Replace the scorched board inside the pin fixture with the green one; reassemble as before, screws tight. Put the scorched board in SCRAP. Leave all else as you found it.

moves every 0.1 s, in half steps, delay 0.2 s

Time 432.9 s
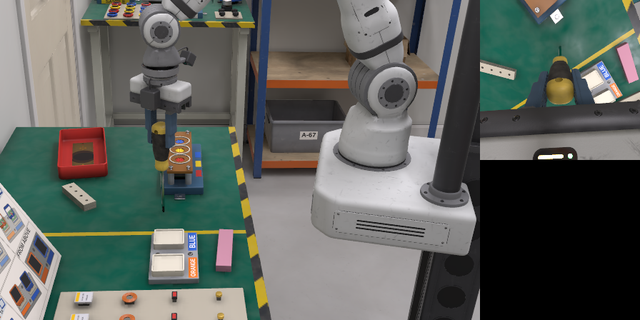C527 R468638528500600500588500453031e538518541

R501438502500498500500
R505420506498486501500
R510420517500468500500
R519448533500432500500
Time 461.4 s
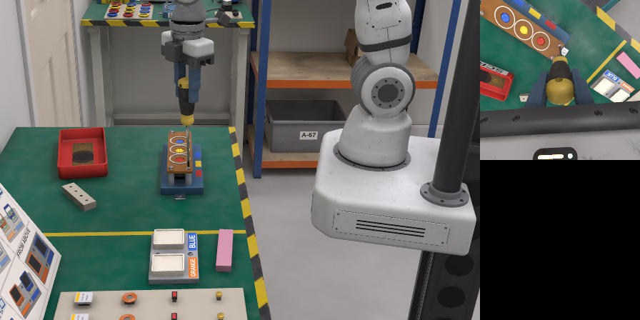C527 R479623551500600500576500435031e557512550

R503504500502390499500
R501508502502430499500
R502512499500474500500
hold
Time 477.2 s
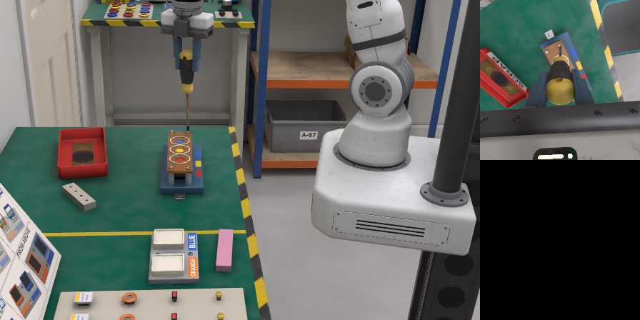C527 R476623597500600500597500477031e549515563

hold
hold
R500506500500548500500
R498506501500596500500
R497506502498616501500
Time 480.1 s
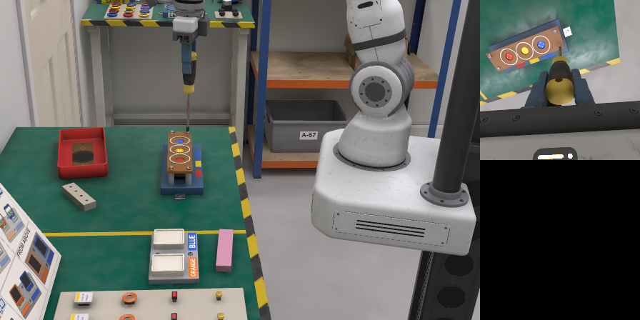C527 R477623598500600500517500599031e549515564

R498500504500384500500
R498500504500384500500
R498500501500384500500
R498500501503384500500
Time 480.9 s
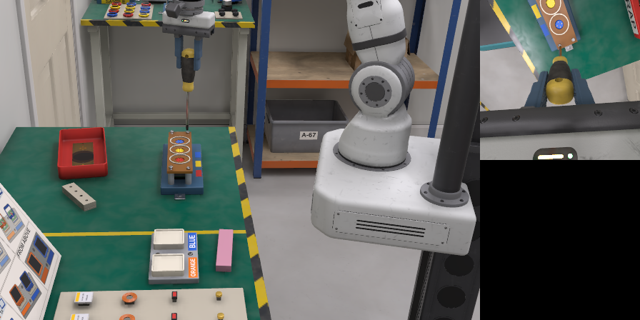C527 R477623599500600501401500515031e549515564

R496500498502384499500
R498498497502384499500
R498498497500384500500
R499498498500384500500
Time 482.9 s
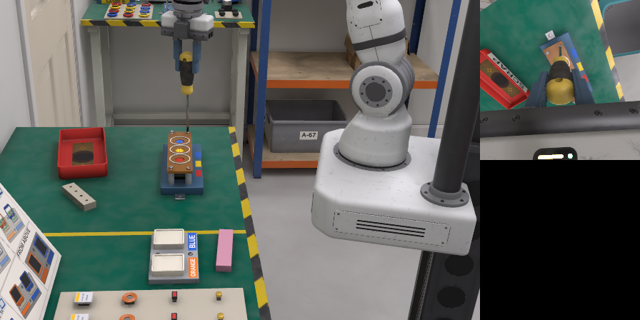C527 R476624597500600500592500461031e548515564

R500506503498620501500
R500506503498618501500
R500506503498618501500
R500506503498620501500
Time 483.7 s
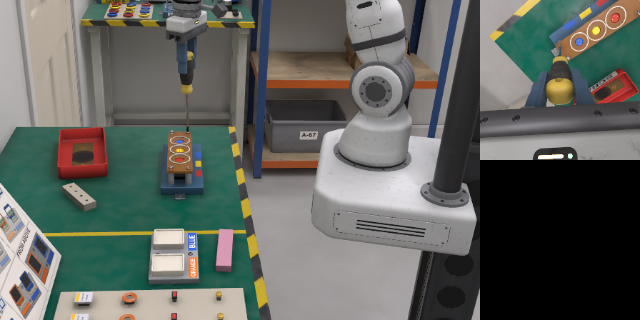C527 R476624599500600500448500415031e548516564

R503506500498618501500
R503506500498620501500
R503506500498620501500
R502506499498620501500
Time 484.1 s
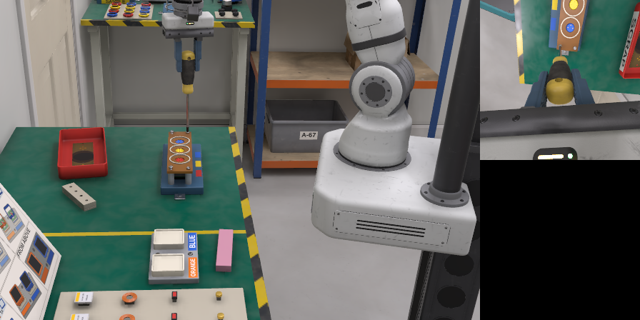C527 R477624599500600500401500484031e548515564

R503506498500618500500
R502506496501618502500
R502506496501620502500
R500506497500620500500
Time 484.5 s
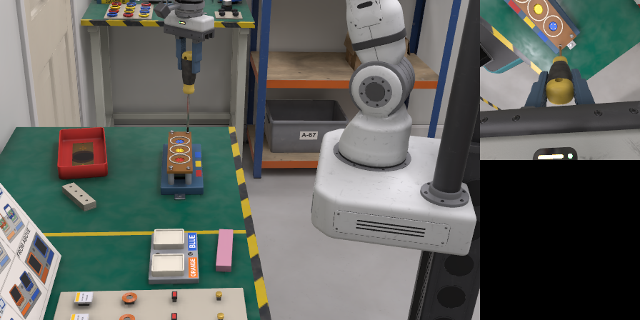C527 R477624599500600500423500564031e548515564

R500506497498620501500
R500506497500612500500
R500500497500570500500
R500492500500520500500
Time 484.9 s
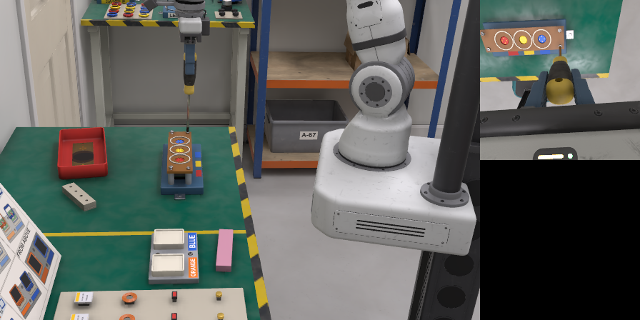C527 R477624598500600500499500600031e549515564

R500490503500460500500
R500492503500410500500
R500498503502388499500
R500500503502384499500
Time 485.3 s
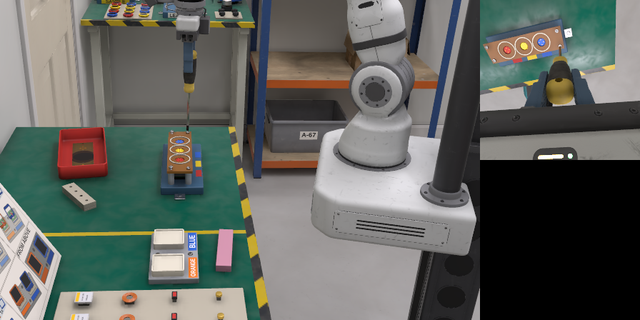C527 R477623598500600500497500600031e549515563

R500500503500384500500
R497500502500384500500
R497500502500384500500
R497498500500382500500
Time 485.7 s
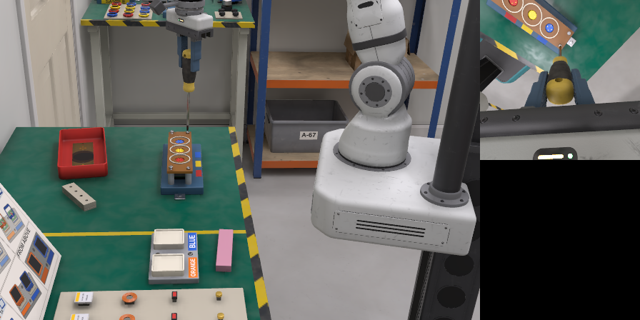C527 R477623599500600500422500563031e549515564

R497498500500382500500
R497500500502384499500
R497500500502384499500
R497498500500384500500
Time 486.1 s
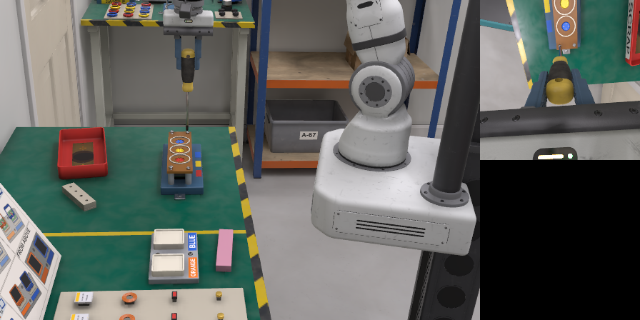C527 R476623599500600500402500482031e549515564

R497498500500384500500
R499500498500384500500
R498500497500382500500
R499500496500382500500
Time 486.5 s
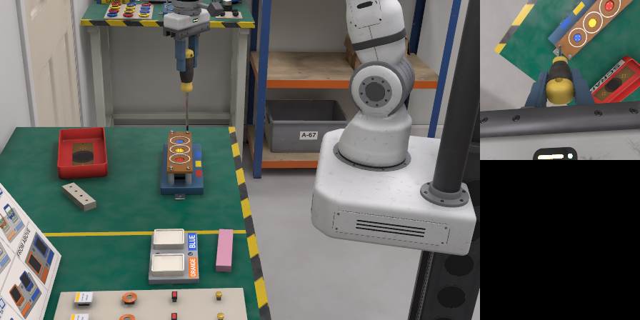C527 R476623599500600500449500414031e548515564

R500500497503384500500
R502500496503384500500
R502498496500384500500
R503498498500384500500
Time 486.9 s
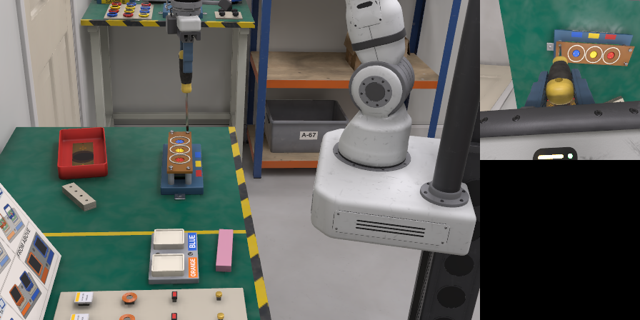C527 R476623598500600500532500405031e548515564

R502502499500382500500
R503504498502390499500
R502508499502432499500
R500512500500474500500
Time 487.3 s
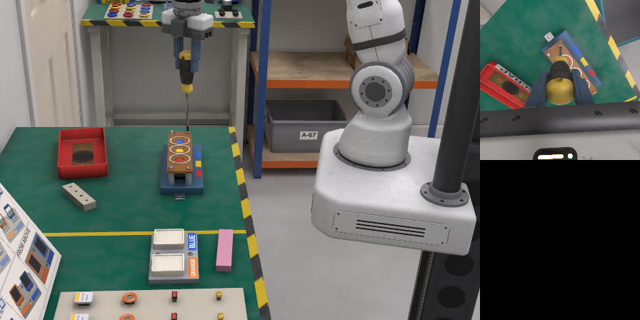C527 R476623597500600500593500462031e548515564

hold
hold
R500508500500550500500
R498508501498596501500
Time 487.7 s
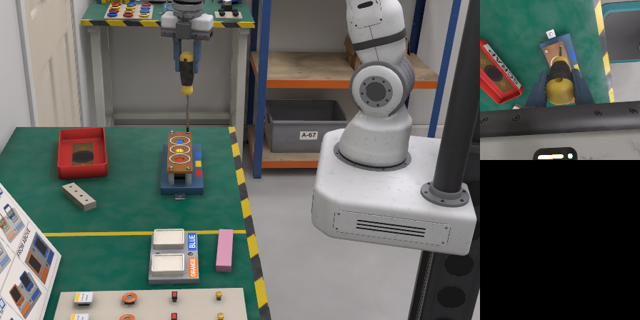C527 R476624597500600500598500482031e548515564

R498508501498616501500
R497508502498618501500
R498508501498620501500
R500508503498620501500
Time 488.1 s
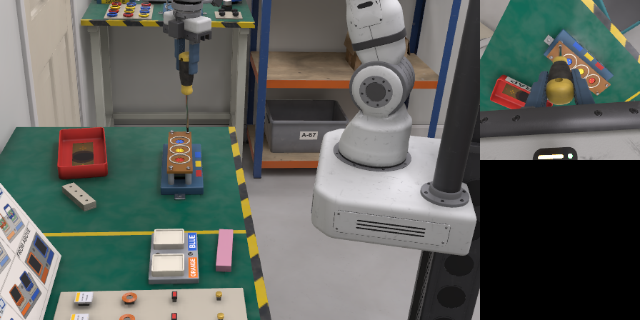C527 R476624598500600500568500426031e548515564

R500508503498620501500
R500508503498620501500
R501508504498618501500
R502508503498618501500
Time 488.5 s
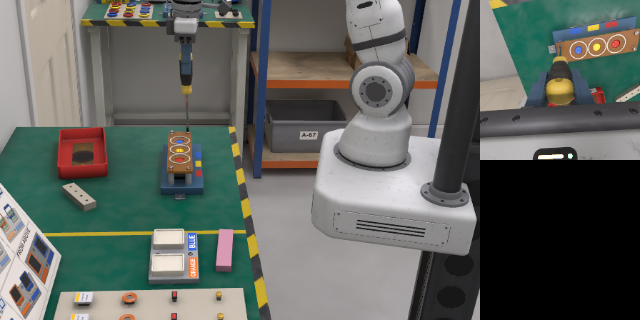C527 R476624598500600501488501401031e548515564

R502508503498620501500
R503508500498620501500
R503508500498618501500
R503508500498618501500
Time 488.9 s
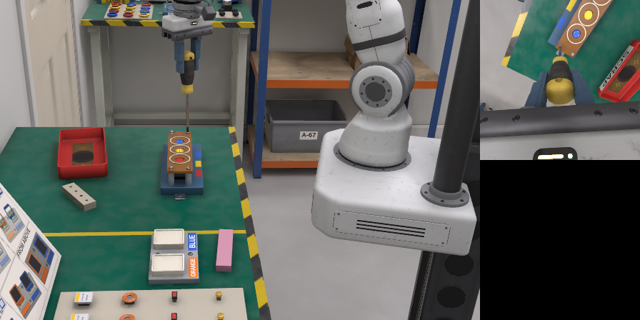C527 R476624599500600500417500444031e548516564

R502508499498620501500
R502508499500620500500
R503508498500620500500
R503508498500620503500
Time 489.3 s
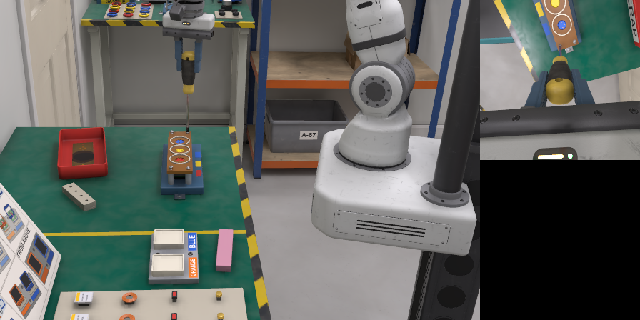C527 R477624599500600500404500527031e548515564

R502508496500618503500
R500508497500618500500
R498508497500620500500
R499508498500612500500
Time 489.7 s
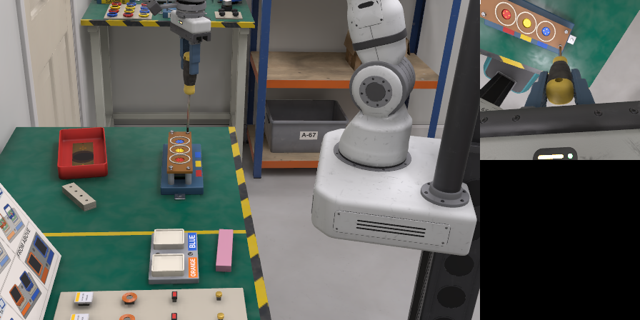C527 R478624598500600500457500590031e549515564

R499500498500572500500
R500494500500520500500
R501490502500458500500
R502492503500410500500
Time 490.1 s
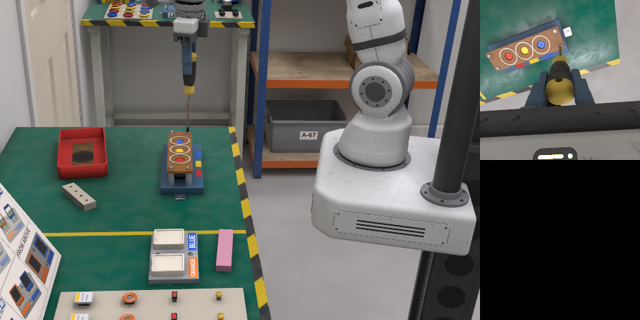C527 R477624598500600500518500598031e549515564

R500498503500388500500
R498500504500384500500
R500500503500384500500
R500500503500384500500
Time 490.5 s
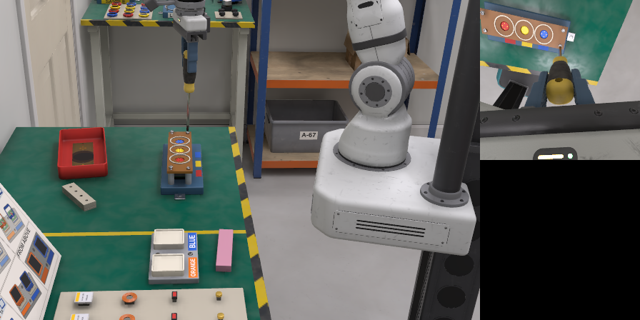C527 R477623598500600500455500589031e549515564

R498500501502384499500
R496498501502384499500
R496498501500384500500
R497500500500384500500
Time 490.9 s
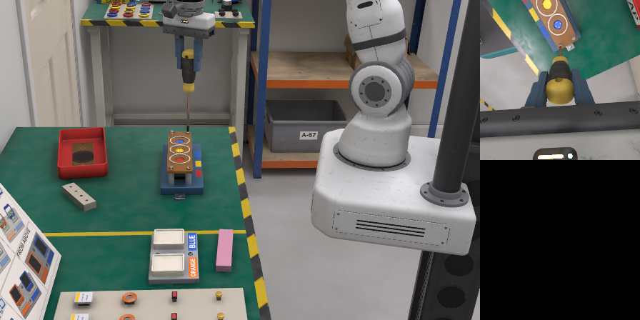C527 R477623599500600500403500525031e549515564

R497500500500382500500
R496500498500382500500
R497498500500384500500
R499498498500384500500
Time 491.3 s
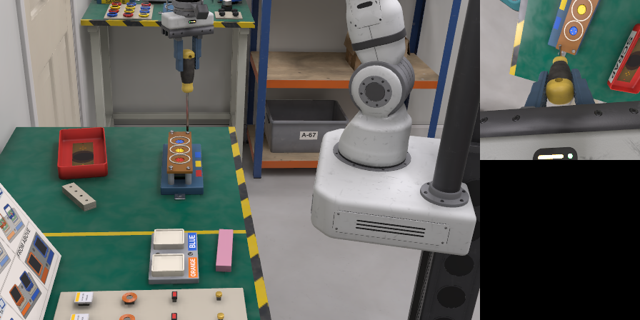C527 R476623599500600500418500443031e548515564

R499498496501384502500
R499500496503382500500
R500500497502382499500
R500500497502384499500
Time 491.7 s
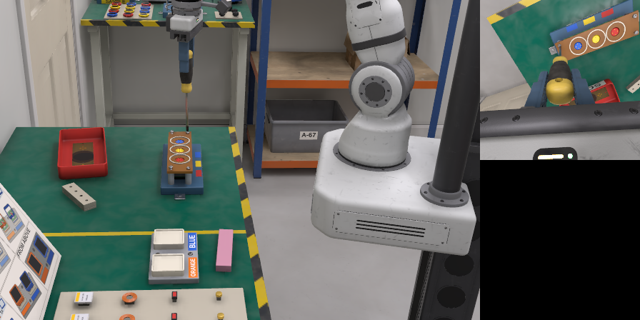C527 R476623598499600500489500401031e548515564

R500500497500384500500
R502500496500384500500
R503502498500384500500
R504504499500390500500
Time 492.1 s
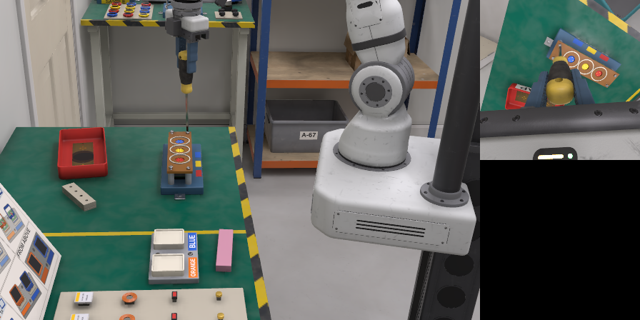C527 R476623597500600500569500427031e548515564

R503508500500430500500
R502510499
R499508498500496500500
R500508500
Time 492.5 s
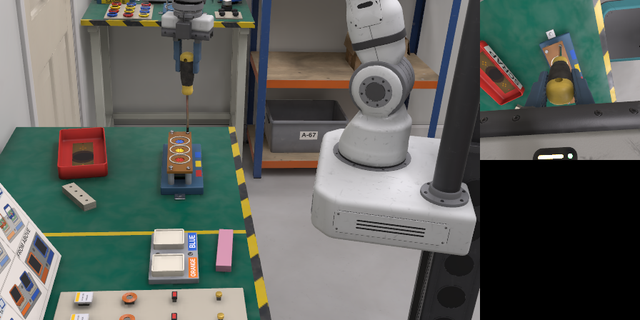C527 R476624597500600500598500482031e548515564

R500508500
hold
R500508500500508500500
R497508500500546500500
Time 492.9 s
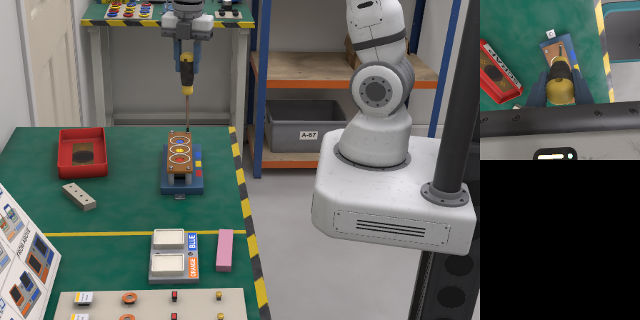C527 R476624597500600500598500482031e548515564

R497506500499586498500
R497506502498606501500
R498506501498612501500
R500508503498612501500
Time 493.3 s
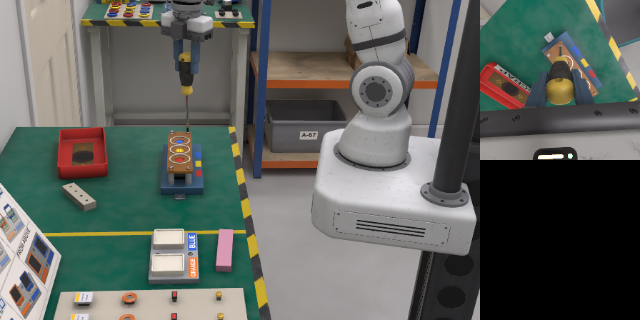C527 R476624597500600500583500445031e548515564

R500508503498610501500
R500508503498596501500
R498508501498578501500
R498508501497556500500
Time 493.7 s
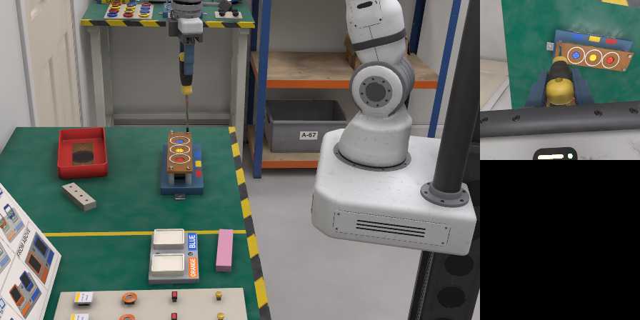C527 R476624598500600500521501402031e548515564

R498508501498538501500
R500500500500498500500
hold
hold
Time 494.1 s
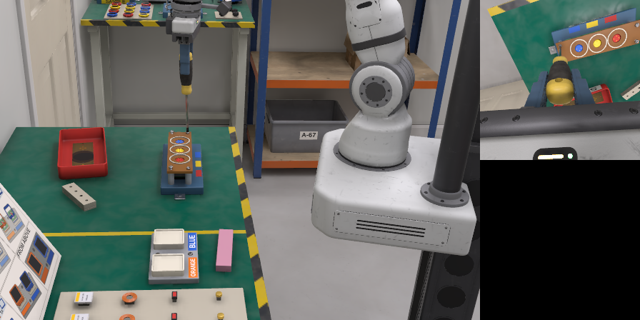C527 R476624598500600500489500401031e547516564

R500500500
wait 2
R500494500
R500484500
R497476500500484500500
